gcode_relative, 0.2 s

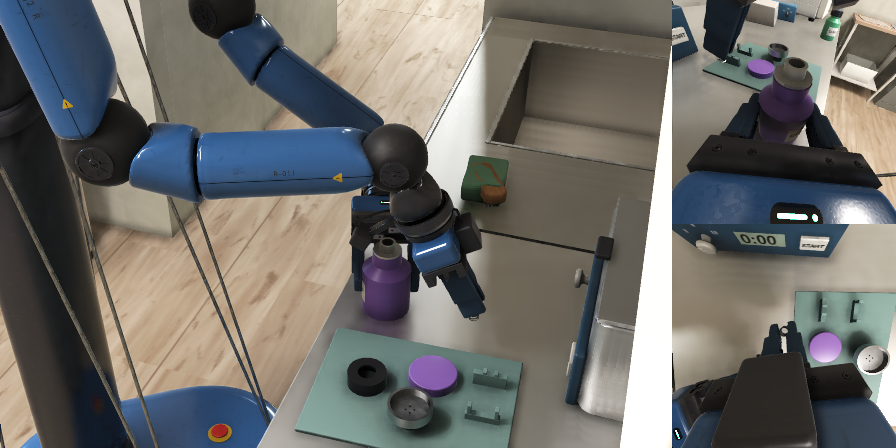R 562 -128 78, 45 6 -89, 15 -99 0, 12. L 446 -71 46, 19 -93 -31, -98 -20 0, 63. Base. Camera 601 -983 799, -19 79 -58, 97 23 -1

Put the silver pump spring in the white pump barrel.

T1 G91 G1 X-35.3 Y15.1 Z22.3 A0.1 B0.2 C1.3 S9.1
T2 G91 G1 X0.0 Y0.0 Z0.0 A0.0 B0.0 C0.0 S57.0
